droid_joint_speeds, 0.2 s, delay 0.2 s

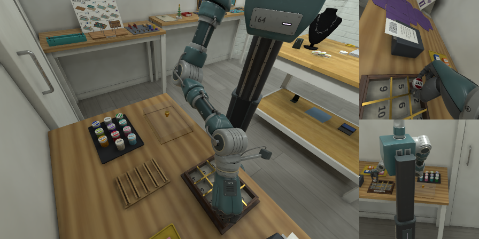R joints 28 8 -59 80 13 -56 25, 502 129 50, -1 0 -100, 84 55 -1, 19, tips 16 23 125, 15 70 125, 6 44 63, -10 41 56, -22 41 51. Torso joints 901. Base. Camera 735 96 586, -61 -38 -69, -56 83 4

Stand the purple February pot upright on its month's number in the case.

[0.00, 0.24, 0.09, 0.42, 0.15, -0.23, -0.06, 0.66, -0.003, -0.016, 0.000, 0.000, 0.015, 0.000, 0.000, 0.002, 0.022, 0.000, -0.003, 0.024, -0.001, -0.004, 0.014, 0.000, 0.000, 0.000, 0.00]
